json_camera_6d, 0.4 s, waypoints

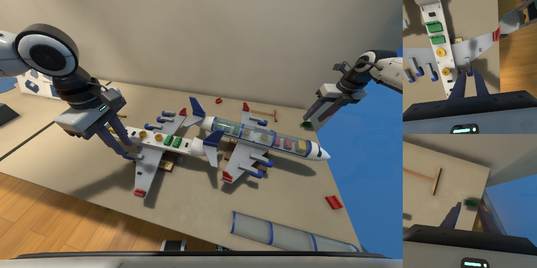R 512 -74 613, 2 53 85, 99 10 -8, 53. L -234 39 406, 0 66 76, -26 73 -63, 23. Base. Head 0 49. Camera 474, 0 -66 -75
{"right": {"position": [0.512, -0.074, 0.613], "rotation": [0.127, -0.841, 0.526, 0.992, 0.097, -0.085], "gripper": 0.053}, "left": {"position": [-0.234, 0.039, 0.406], "rotation": [0.966, 0.196, -0.171, -0.260, 0.729, -0.633], "gripper": 0.023}, "base": [0.000, 0.000, 0.000], "head": [-0.001, 0.851]}

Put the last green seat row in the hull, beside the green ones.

{"right": {"position": [0.517, -0.075, 0.621], "rotation": [0.161, -0.846, 0.508, 0.987, 0.125, -0.106], "gripper": 0.053}, "left": {"position": [-0.234, 0.039, 0.406], "rotation": [0.966, 0.196, -0.171, -0.260, 0.729, -0.633], "gripper": 0.023}, "base": [0.000, 0.000, 0.000], "head": [-0.002, 0.851]}
